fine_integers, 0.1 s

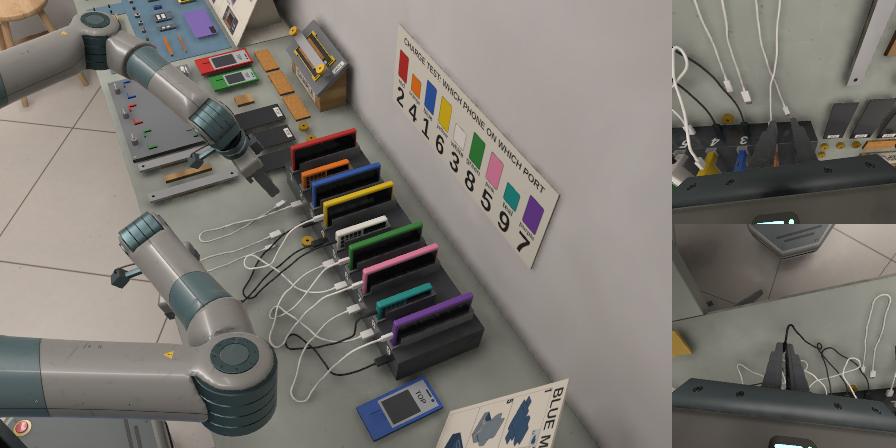R 474 -114 102, 25 -9 -96, 33 94 0, 7. L 697 198 86, 40 6 -92, -13 99 1, 26. Base. Camera 435 -800 1122, 26 60 -75, 92 -40 0
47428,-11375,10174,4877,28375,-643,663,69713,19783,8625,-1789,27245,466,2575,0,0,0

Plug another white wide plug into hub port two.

47464,-11407,10166,4877,28379,-639,0,69493,15211,8796,-821,29289,170,2575,14,-1,-1
